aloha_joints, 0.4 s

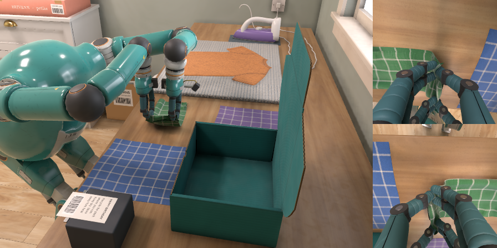R joints 136 38 -69 106 102 -96 -7, 416 53 817, 4 2 -100, -30 95 1, 0, tips 0 -9 145, 12 1 146, -12 1 146. L joints 130 57 -69 101 -75 100 2, 501 82 815, -6 0 -100, 29 -96 -1, 0, tips 0 9 146, 12 -4 147, -12 -4 146. Torso joints 227. Base. Camera 953 -783 1382, -36 77 -53, 91 42 0
[2.261, 0.993, -1.196, 1.762, -1.303, 1.749, 0.037, 0.00, 0.000, 0.009, 0.146, 0.012, -0.004, 0.147, -0.012, -0.004, 0.146, 2.371, 0.657, -1.197, 1.854, 1.785, -1.677, -0.128, 0.00, 0.000, -0.009, 0.145, 0.012, 0.001, 0.146, -0.012, 0.001, 0.146, 0.227, 0.000, 0.000, 0.000]

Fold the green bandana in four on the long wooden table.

[2.291, 1.085, -1.165, 1.796, -1.240, 1.787, -0.006, 0.00, 0.000, -0.023, 0.125, 0.012, 0.023, 0.132, -0.012, 0.019, 0.133, 2.447, 0.571, -1.179, 1.745, 1.828, -1.717, -0.114, 0.00, 0.000, 0.021, 0.126, 0.012, -0.023, 0.132, -0.012, -0.023, 0.132, 0.229, 0.000, 0.000, 0.000]
